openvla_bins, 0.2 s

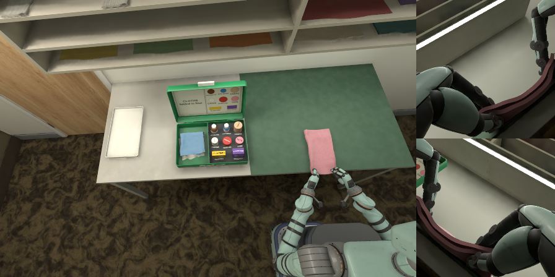R 665 173 1169, -39 -45 81, -23 -80 -55, 2, tips 14 29 105, 18 42 106, 4 43 106. L 569 177 1176, 40 -50 77, -7 82 57, 0, tips 13 -30 105, 18 -43 106, 5 -43 106. Base. Camera 1209, -7 -39 -92

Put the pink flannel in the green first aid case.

128 126 126 125 128 128 0 128 128 128 128 128 128 128 128 128 127 127 125 127 129 128 0 128 128 128 128 128 128 128 128 128 128 128 128
